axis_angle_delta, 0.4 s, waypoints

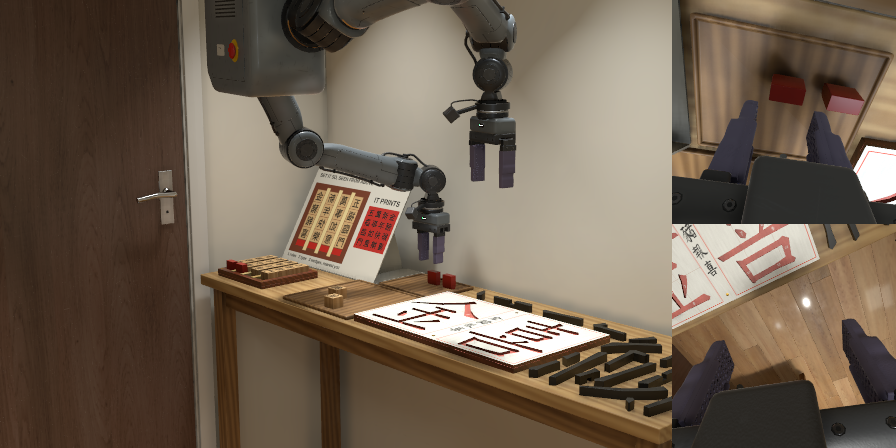R 326 -399 382, 0 0 -100, 0 -100 0, 94. L 521 195 80, 0 0 -100, 25 -97 0, 44. Base. Camera -797 -2146 692, 40 90 -19, 91 -41 -2

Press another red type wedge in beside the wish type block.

right position: -0.1 0.0 0.0; rotation: 0.55 0.83 0.00 0.1
left position: 0.3 -0.1 -1.3; rotation: -0.22 -0.96 0.16 0.2
base: 0.0 0.0 0.0
